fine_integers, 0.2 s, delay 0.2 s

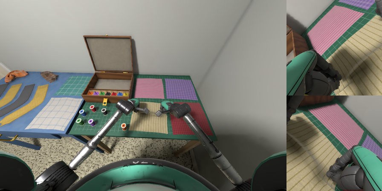R 423 -133 39, 1 4 -100, 98 20 1, 0, tips 11 50 122, 22 48 124, 3 62 126, -13 53 122, -28 55 110. L 438 46 40, 0 -2 -100, -97 23 -1, 0, tips 13 -42 123, 23 -51 126, 3 -52 126, -13 -53 122, -28 -90 109. Base. Head 0 48. Camera 91 0 612, 65 0 -76, 0 -100 0
42252,-13317,3900,-19695,-24214,-535,0,1094,4964,12187,2240,4754,12447,340,6173,12605,-1290,5324,12219,-2848,5512,11022,43801,4551,3984,19432,-24539,274,0,1307,-4228,12317,2251,-5081,12581,279,-5239,12612,-1273,-5258,12220,-2809,-8964,10907,0,0,0,-4,8395

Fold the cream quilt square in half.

41989,-13318,3716,-19694,-24213,-534,9600,1327,-1228,12280,2261,10322,12466,383,10513,12603,-1229,10579,12145,-2893,10240,10361,43671,4543,3818,19432,-24539,274,9600,1477,1260,12274,2213,-10504,12419,360,-10383,12629,-1457,-10343,12274,-2864,-10352,10269,1,-21,-1,-8,8394
